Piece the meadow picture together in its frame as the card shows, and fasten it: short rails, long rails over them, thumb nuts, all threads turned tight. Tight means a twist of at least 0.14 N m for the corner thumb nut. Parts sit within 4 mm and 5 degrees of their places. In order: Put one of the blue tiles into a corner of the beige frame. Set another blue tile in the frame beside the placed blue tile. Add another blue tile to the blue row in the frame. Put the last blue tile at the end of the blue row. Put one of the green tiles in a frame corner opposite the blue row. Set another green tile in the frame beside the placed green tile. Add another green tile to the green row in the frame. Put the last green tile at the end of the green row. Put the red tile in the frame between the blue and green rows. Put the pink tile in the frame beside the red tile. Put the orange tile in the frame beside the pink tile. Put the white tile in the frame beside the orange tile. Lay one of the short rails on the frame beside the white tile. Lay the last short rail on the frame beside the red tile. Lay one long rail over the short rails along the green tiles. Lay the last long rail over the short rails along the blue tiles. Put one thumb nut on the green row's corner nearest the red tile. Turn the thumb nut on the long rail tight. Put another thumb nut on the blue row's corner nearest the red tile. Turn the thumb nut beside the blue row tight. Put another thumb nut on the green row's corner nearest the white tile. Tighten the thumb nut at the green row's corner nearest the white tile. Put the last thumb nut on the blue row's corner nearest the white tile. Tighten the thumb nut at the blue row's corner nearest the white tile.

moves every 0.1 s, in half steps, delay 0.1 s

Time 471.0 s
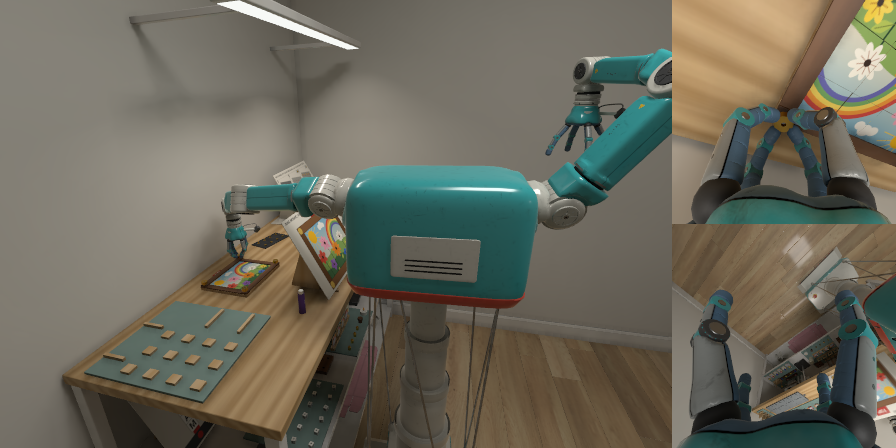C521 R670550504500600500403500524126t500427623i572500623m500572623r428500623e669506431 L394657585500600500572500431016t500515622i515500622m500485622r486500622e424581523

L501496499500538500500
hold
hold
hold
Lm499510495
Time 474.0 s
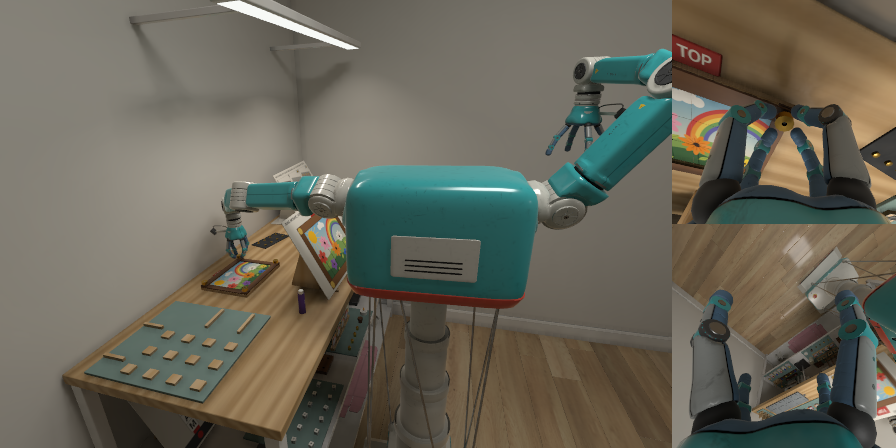C521 R670550504500600500403500524126t500427623i572500623m500572623r428500623e669506431 L394657585500600500419500559027t500520623i520500623m500480623r480500623e424579524

L500498500501384501500
L500496497501384501500
L500496497500384500500
L500498500500384500500
L500498500499384501500
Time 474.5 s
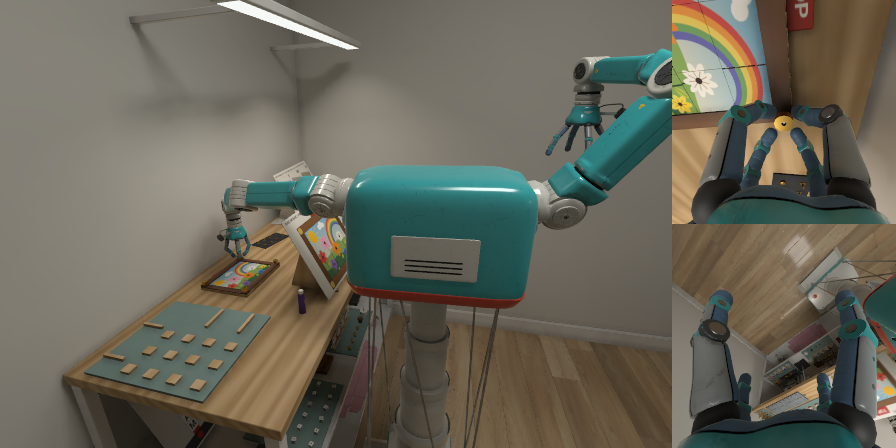C521 R670550504500600500403500524126t500427623i572500623m500572623r428500623e669506431 L394657585500600500410500457027t500520623i520500623m500480623r480500623e424578524

L500498500499384501500
L500498500501384501500
L500498497501388501500
L500498497500406500500
L500496500500432500500
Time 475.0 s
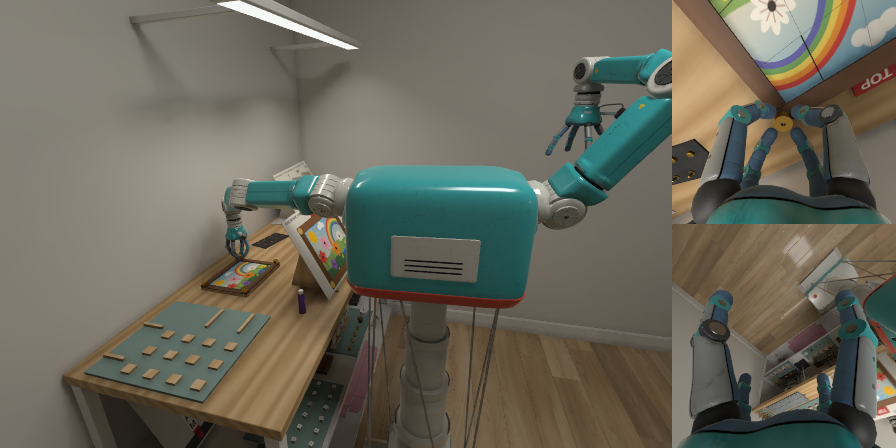C521 R670550504500600500403500524126t500427623i572500623m500572623r428500623e669506431 L394657585500600500492500400027t500520623i520500623m500480623r480500623e424578524

L500498500500462500500
hold
hold
hold
hold
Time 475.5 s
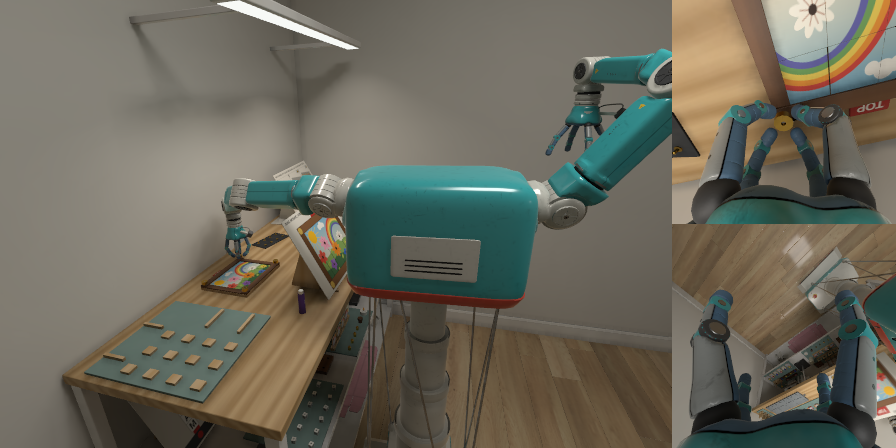C521 R670550504500600500403500524126t500427623i572500623m500572623r428500623e669506431 L394657585500600500516500401027t500520623i520500623m500480623r480500623e425578525

hold
hold
hold
L500500500t500496500i495500500m500504500r504500500
L500500500500502500500
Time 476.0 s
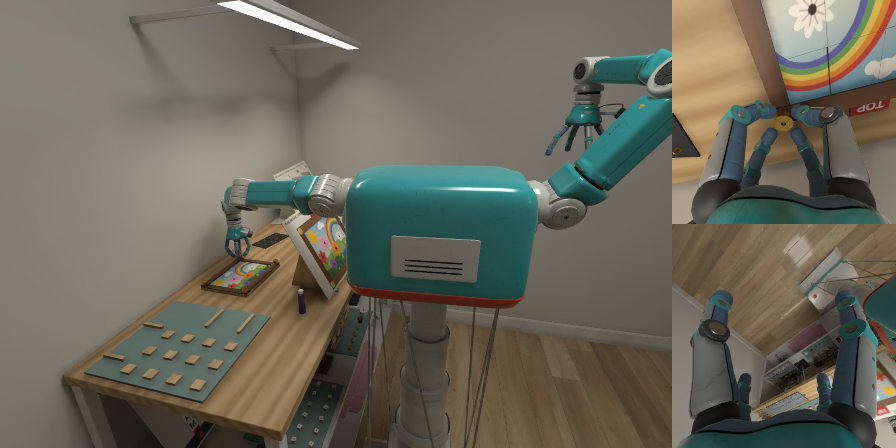C521 R670550504500600500403500524126t500427623i572500623m500572623r428500623e669506431 L394657585500600500516500401027t500520623i520500623m500480623r480500623e425578525

L500498500500508500500t500496500r505500500
L499498499500518500500t500499500i499500500m500501500r501500500
L499498499500556500500t500496498i494500497m500505498r506500497
L500498500500594500500t500494497i491500495m500508496r509500495
L500498500500612500500t500495498i492500496m500507497r507500497
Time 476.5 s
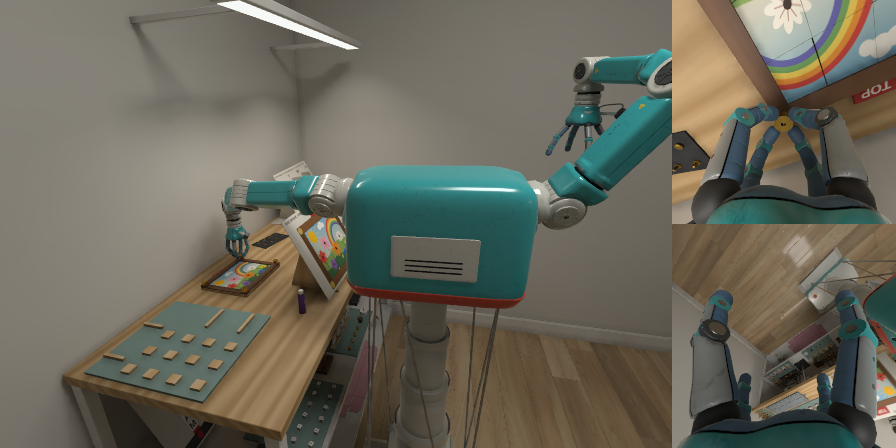C521 R670550504500600500403500524126t500427623i572500623m500572623r428500623e669506431 L394657585500600500486500401018t500516623i516500623m500484622r485500622e425578525

L500498500500614497500t500495498i492500497m500507497r507500497
L500496497500616497500
L500496497500616500500
L499498499500616500500
L500498500500616500500
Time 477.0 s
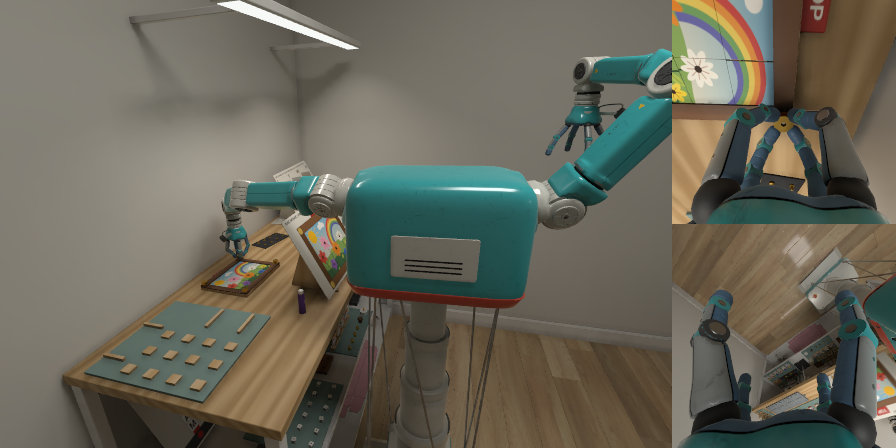C521 R670550504500600500403500524126t500427623i572500623m500572623r428500623e669506431 L394657585500600500407500464016t500515622i515500623m500485622r485500622e424579524

L500498500500616500500
L499498499500616497500
L499498499500616497500
L499498499500616500500
L499496499500616500500
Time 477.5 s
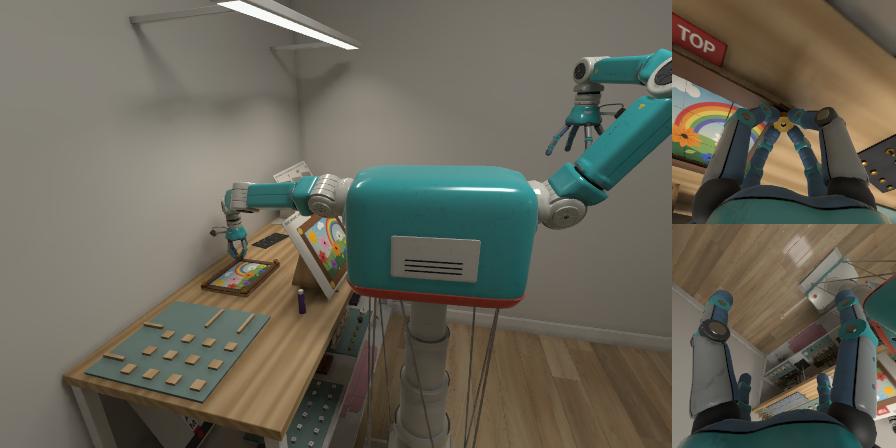C521 R670550504500600500403500524126t500427623i572500623m500572623r428500623e669506431 L394658585500600500424500565016t500515622i515500623m500485622r485500622e425580524

L499498499500616500500
L500498500501618499500
L500496500500616497500
L500498500499616499500
L500498500500616500500
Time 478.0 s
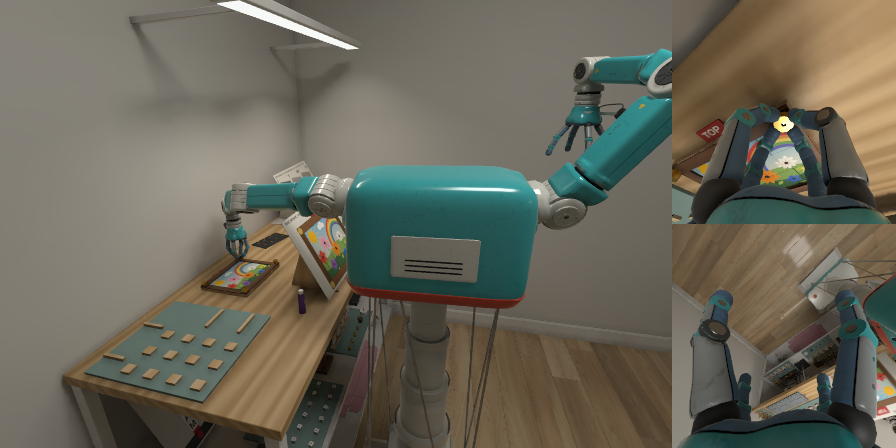C521 R670550504500600500403500524126t500427623i572500623m500572623r428500623e669506431 L394658585500600500522500598016t500515622i515500623m500485622r485500622e424580524

L500496500501616499500
L500496500500616497500
L500498500499616499500
L500498500500616500500
L500496500501616499500t500495497i491500495m500508496r508500496
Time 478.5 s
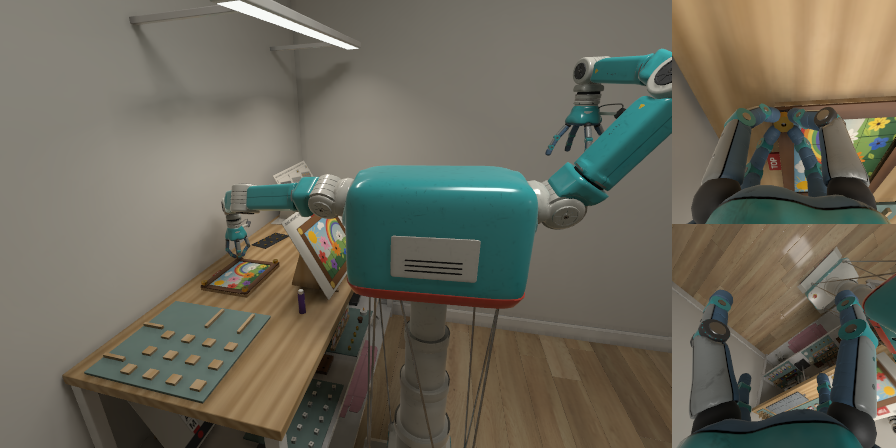C521 R670550504500600500403500524126t500427623i572500623m500572623r428500623e669506431 L394658585500600499596500527016t500515622i515500623m500485622r485500622e424581524

L500496500500616497500t500496498i493500496m500507497r507500497
L500498500499616499500
L500496500500610500500m500506497
L501496499500592500500i493500497
L501496499500568500500
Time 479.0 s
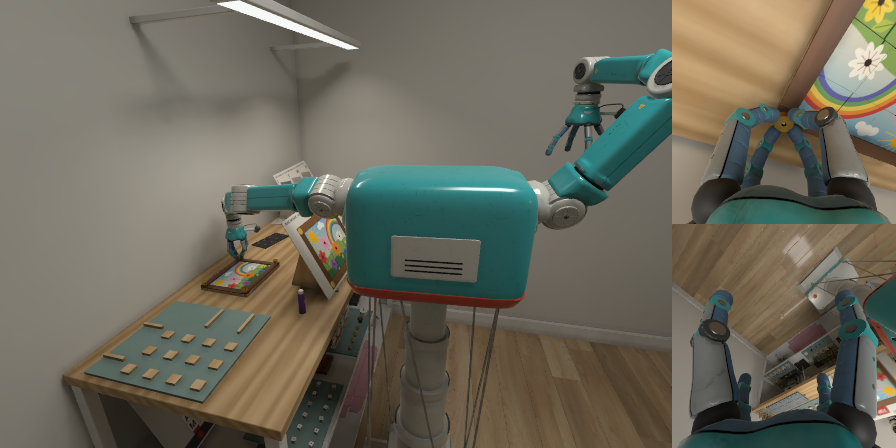C521 R670550504500600500403500524126t500427623i572500623m500572623r428500623e669506431 L394658585500600500572500430016t500515622i515500622m500485622r485500622e424581523

L500496500500538500500
hold
hold
hold
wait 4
L500496500500496500500t500498499i496500499m500503499r503500499
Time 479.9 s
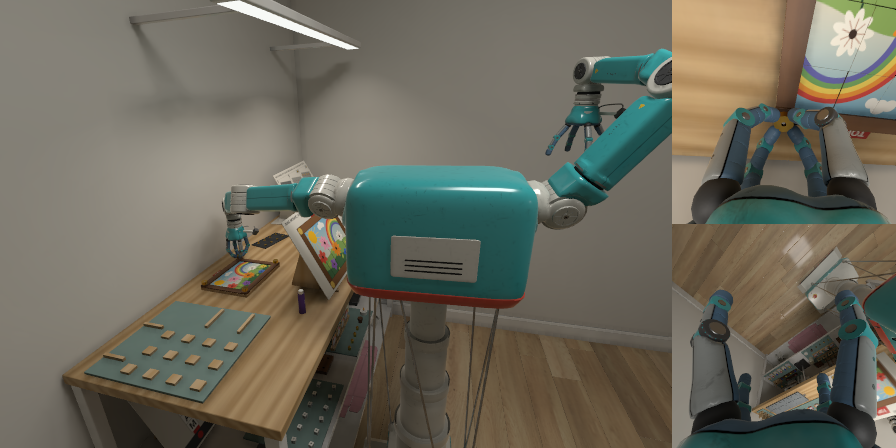C521 R670550504500600500403500524126t500427623i572500623m500572623r428500623e669506431 L394658585500600500553500416016t500515622i515500622m500485622r485500622e424581523

L500496500500486500500t500499500i499500500m500501500r501500500
L501496499500448500500t500502500i502500500m500498500r498500500
L500496497500408500500t500503500i503500500m500497500r497500500
L499496499500388500500
L500496500501384501500
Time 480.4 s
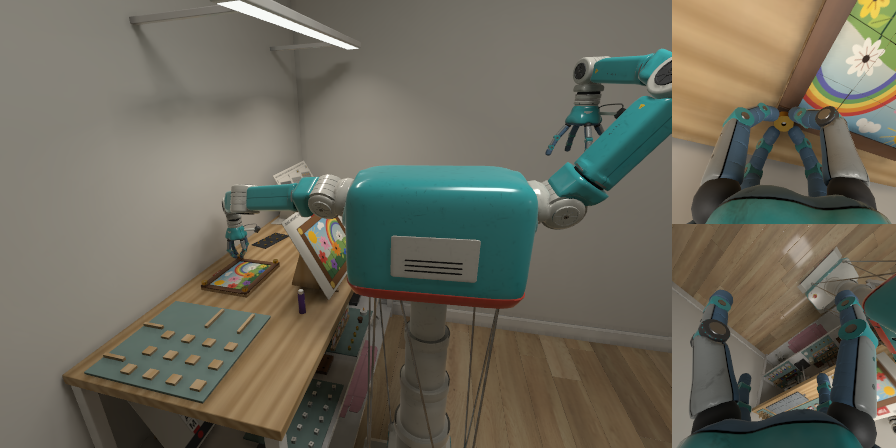C521 R670550504500600500403500524126t500427623i572500623m500572623r428500623e669506431 L394657585500600500581500441020t500517623i517500623m500483622r483500623e424581523

L501498499501384501500r499500500
L500498497500384500500t500501500i501500500m500499500r498500500
L499498499500384500500m500498500
L500498500499384501500t500502500i501500500m500498500
L500498500500382503500m500498501r499500501
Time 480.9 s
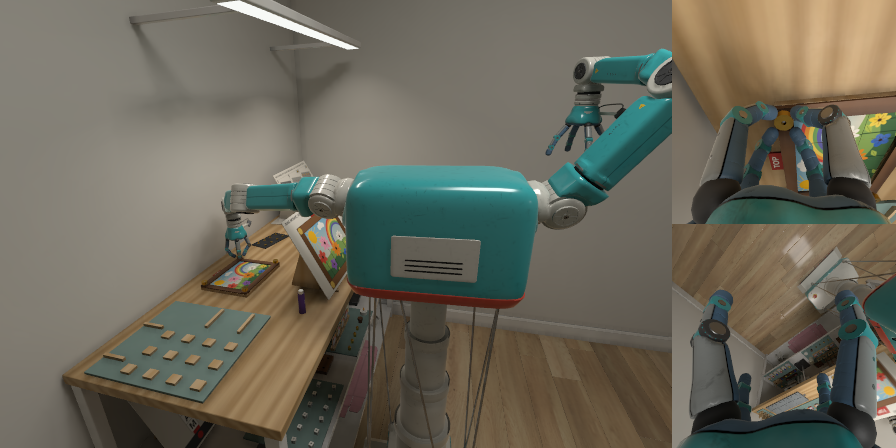C521 R670550504500600500403500524126t500427623i572500623m500572623r428500623e669506431 L394657585500600500590500543024t500519623i519500623m500481622r481500623e424581523

L500498500501382501500m500499501
L499496499501384501500
L499496499500384500500t500500501i501500500
L501498499500384500500
L501498499499384501500
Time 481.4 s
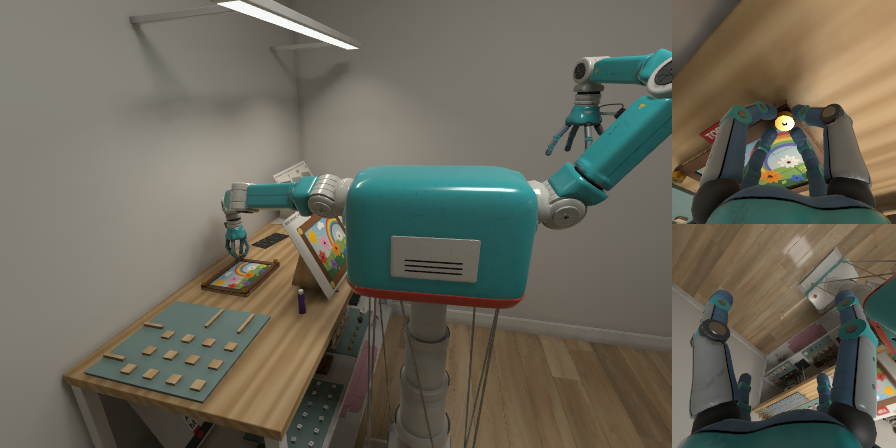C521 R670550504500600500403500524126t500427623i572500623m500572623r428500623e669506431 L394657585500600500504500600028t500521623i520500623m500479623r480500623e424580524

L499498499499382501500
L500498500501382501500
L500498500501384501500
L499496499499384501500
L501498499500384500500
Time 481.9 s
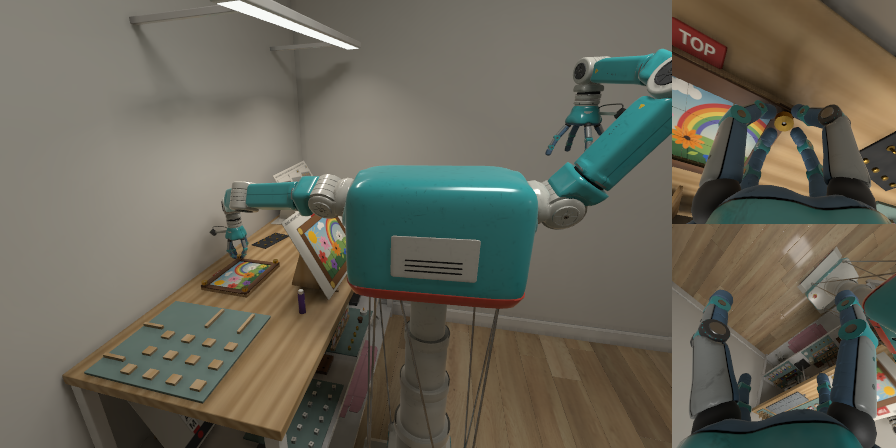C521 R670550504500600500403500524126t500427623i572500623m500572623r428500623e669506431 L394657585500600500413500550027t500520624i520500623m500480623r480500624e424579524

L503498500501384501500
L499498499500384503500
L500498500500382500500
L501498499500382500500
L501498499500384500500
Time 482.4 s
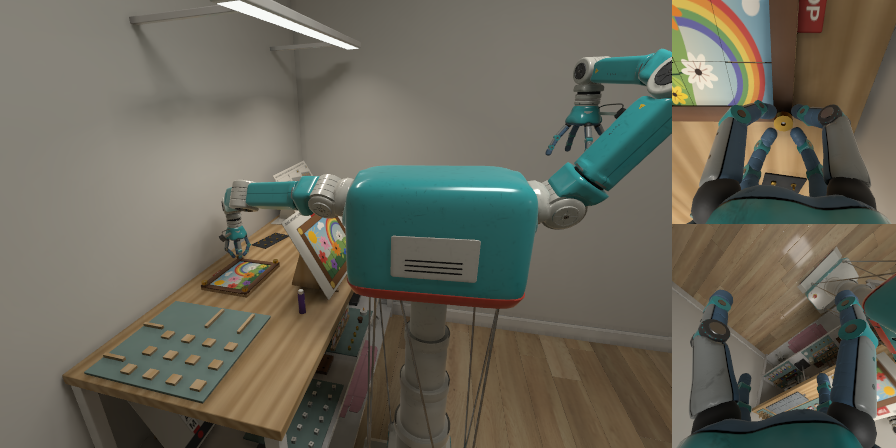C521 R670550504500600500403500524126t500427623i572500623m500572623r428500623e669506431 L394657585500600500415500447027t500520624i520500623m500480623r480500624e424579524

L500496500500384500500
L499496499500388500500
L499498499499408501500
L499498499499434501500
L500498500500464500500
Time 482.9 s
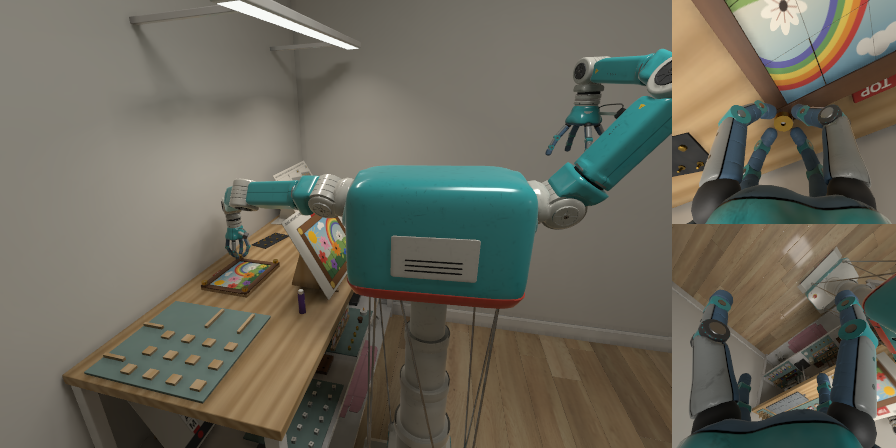C521 R670550504500600500403500524126t500427623i572500623m500572623r428500623e669506431 L394657585500600500499500400027t500520624i520500623m500480623r480500624e425578525

hold
L501498499501498501500
hold
L499498499500500500500
hold
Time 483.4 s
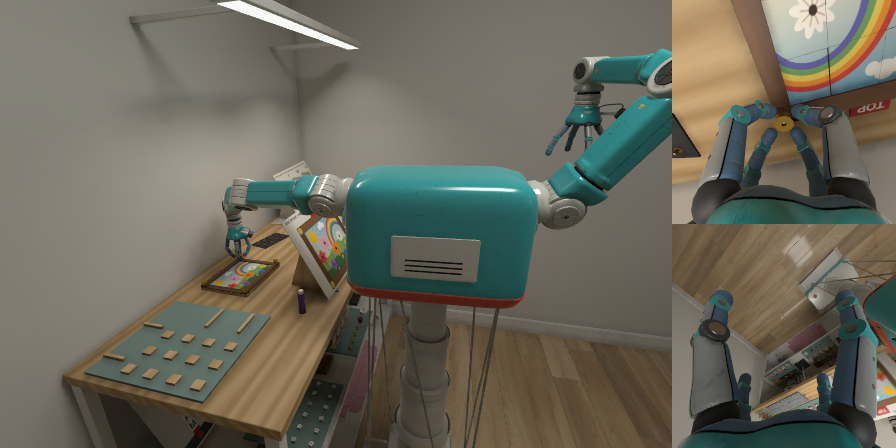C521 R670550504500600500403500524126t500427623i572500623m500572623r428500623e669506431 L394657585500600500516500401027t500520624i520500623m500480623r480500624e424578524

hold
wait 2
Lt500494500i496500500m500505500r505500500
L500498500500504500500
L500498500500508500500i496500500m500505500
L500498500500518500500t500497499i498500499m500503499r504500498
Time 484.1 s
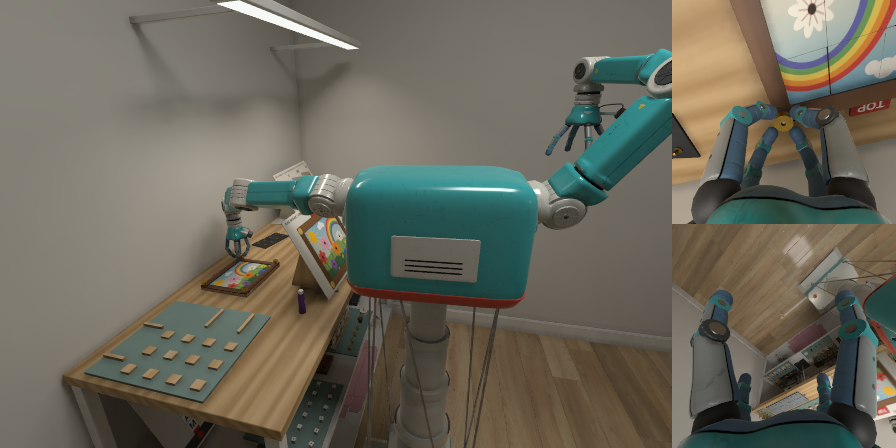C521 R670550504500600500403500524126t500427623i572500623m500572623r428500623e669506431 L394657585500600500515500401021t500517624i518500623m500482623r483500624e425578525

L501498499500554500500t500494497i494500497m500507496r508500496
L501498499500594500500i493500497m500507496r508500496
L500498500500612497500i495500498m500506497r507500497
L499498499500616497500t500495497i494500497m500508496r507500496
L499498499500616500500i493500497
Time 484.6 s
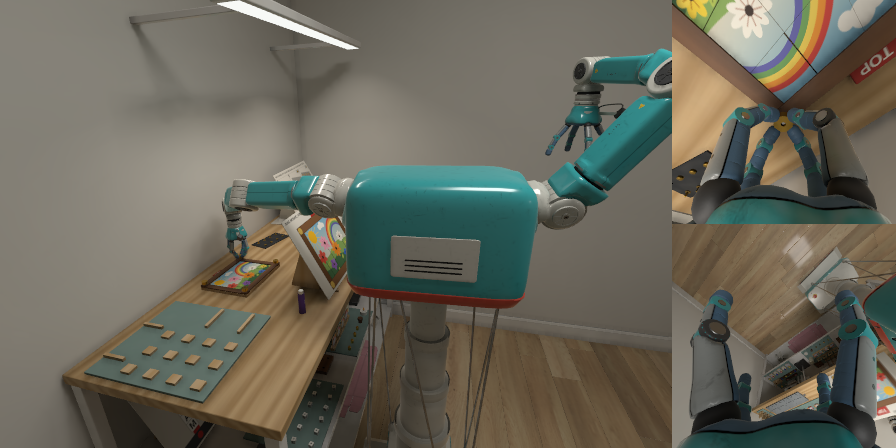C521 R670550504500600500403500524126t500427623i572500623m500572623r428500623e669506431 L394657585500600500456500410017t500514623i516500622m500484622r485500623e425578525

L499496499500616500500t500494497i492500496m500510496r509500496
L500496497500616500500t500495498i493500497m500508497r507500497
L501498499500616500500
L501496499499616499500
L501498499499614499500
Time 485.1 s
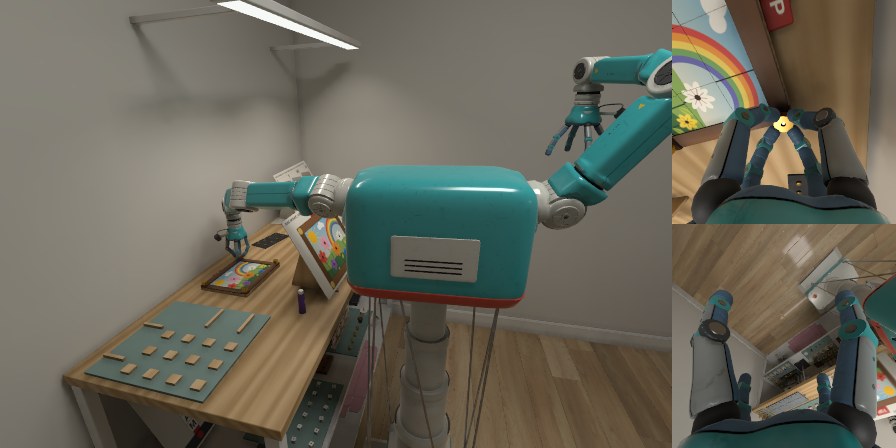C521 R670550504500600500403500524126t500427623i572500623m500572623r428500623e669506431 L394658585499600500400499497016t500514623i515500622m500485623r485500622e424579524

L500498500501616499500
L499496499501616499500
L499496499500616500500
L499498499499616499500
L500498500499618499500
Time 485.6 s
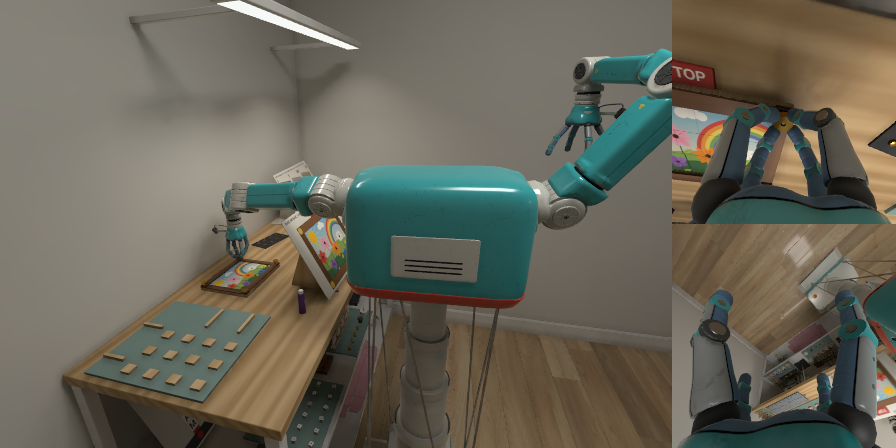C521 R670550504500600500403500524126t500427623i572500623m500572623r428500623e669506431 L394658585500600500449500586016t500514623i515500622m500484623r485500622e424580524

L500498500501616499500
L499498499501616499500
L499496499500614500500t500494497i492500496m500510495r509500496
L500498500500616500500t500495498i494500497m500509496r507500497
L500498500499616499500
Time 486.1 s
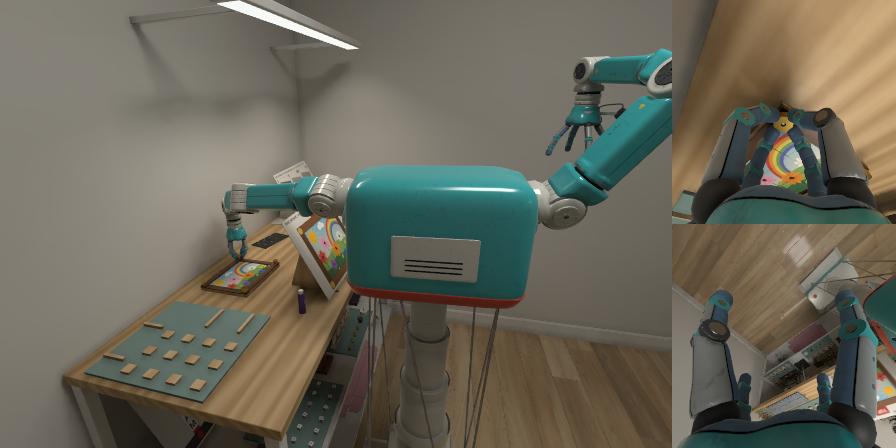C521 R670550504500600500403500524126t500427623i572500623m500572623r428500623e669506431 L394658585500600500552500585016t500514623i515500622m500484623r485500622e424580523

L500496500500616497500
L500496500500616497500
L500498500501616499500
L500498500500616500500
L500496500500616500500
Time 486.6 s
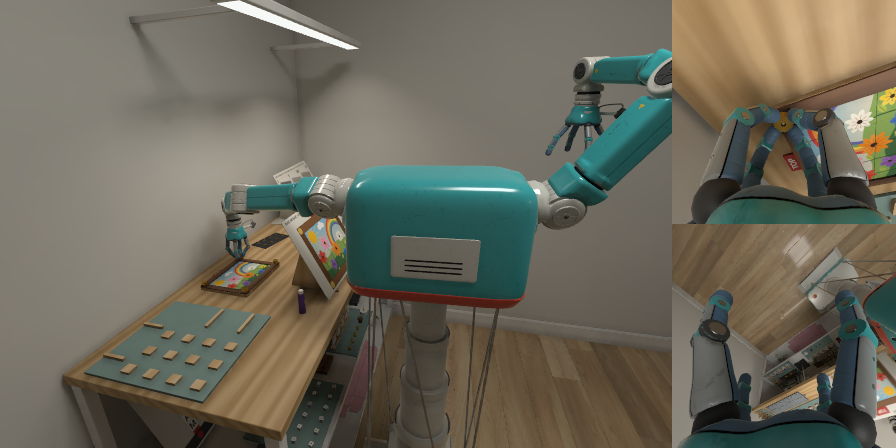C521 R670550504500600500403500524126t500427623i572500623m500572623r428500623e669506431 L394658585500600500600500495016t500514623i515500622m500485623r485500623e424581523

L500496500499612499500
L500496500499592499500
L500498500500568500500t500495497m500508496
L500498500501536499500
L500496500500514500500
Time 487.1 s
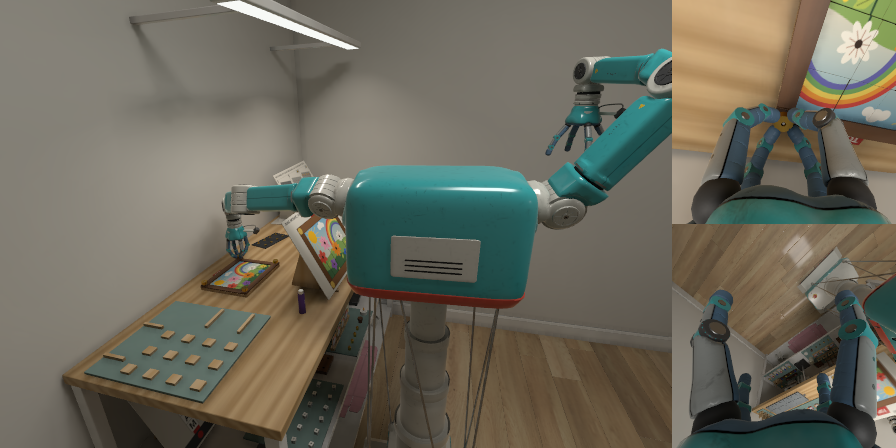C521 R670550504500600500403500524126t500427623i572500623m500572623r428500623e669506431 L394658585500600500558500419016t500514623i515500622m500485623r485500623e424582523

L500496500500502500500
hold
Lt500495498i495500498m500507497r506500498
L500496497500498500500t500498499i498500499m500503499r502500499
L500496497500492500500t500501500i501500500m500499500r499500500
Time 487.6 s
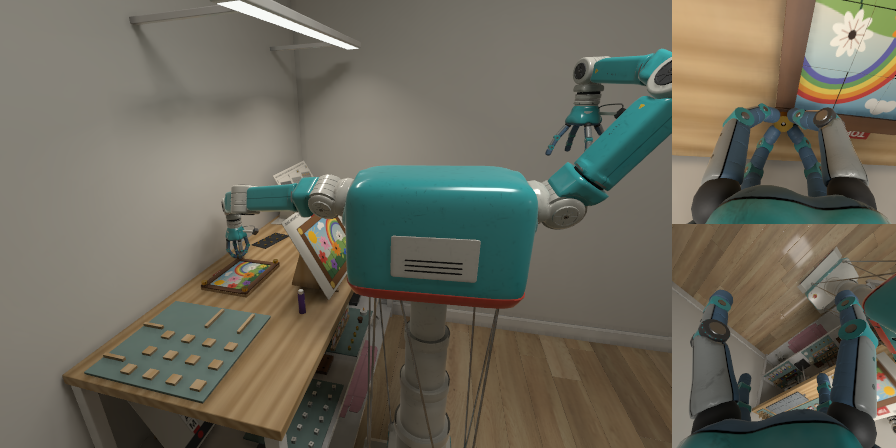C521 R670550504500600500403500524126t500427623i572500623m500572623r428500623e669506431 L394658585500600500553500415016t500515623i515500622m500485623r485500623e424582523

L500496500500456500500t500502500i502500500m500498500r498500500
L500498500500412500500t500503500i503500500m500497500r497500500
L501498499500388500500t500503500r497500500
L501498499500384503500
L499496499500384503500t500502500r498500500
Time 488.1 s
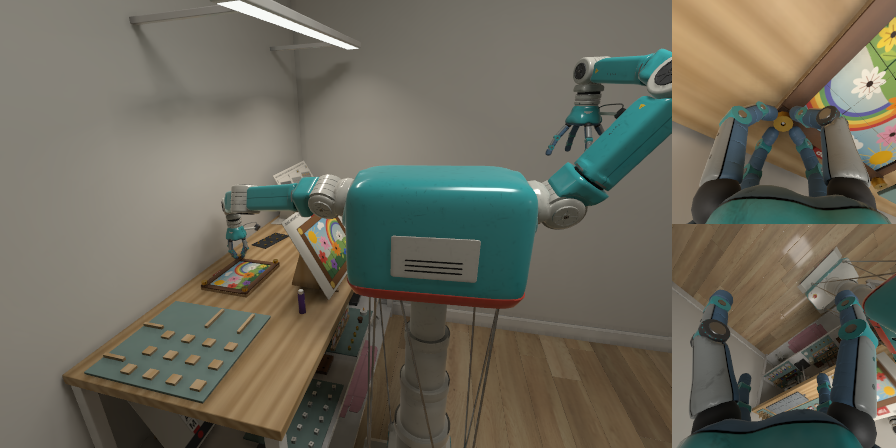C521 R670550504500600500403500524126t500427623i572500623m500572623r428500623e669506431 L394657585500600500594500466023t500518623i519500622m500481623r482500623e424581523

L499496499501384501500i500500501m500499500
L499496499500384500500t500501500i501500501m500499500
L500498500500384500500t500501500r499500500
L500498500500382500500m500499500
L500496500501384501500i501500500
